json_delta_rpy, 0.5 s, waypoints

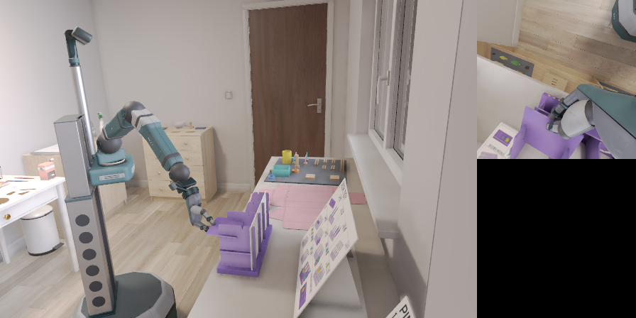R 418 -683 138, 54 -82 -19, -19 10 -98, 0, tips 16 39 124, 22 53 125, 5 52 126. Base. Camera 237 -1709 669, 26 93 -28, 96 -28 -5

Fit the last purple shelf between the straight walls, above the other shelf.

{"arm": {"position": {"x": 5.9, "y": -3.5, "z": -1.4}, "rotation": {"roll": -1.7, "pitch": -0.7, "yaw": 0.6}, "thumb": {"thumb_x": -0.1, "thumb_y": 7.5, "thumb_z": -1.8}, "index": {"index_x": -1.2, "index_y": -3.8, "index_z": -0.9}, "middle": {"middle_x": -0.6, "middle_y": -3.0, "middle_z": -0.9}}}
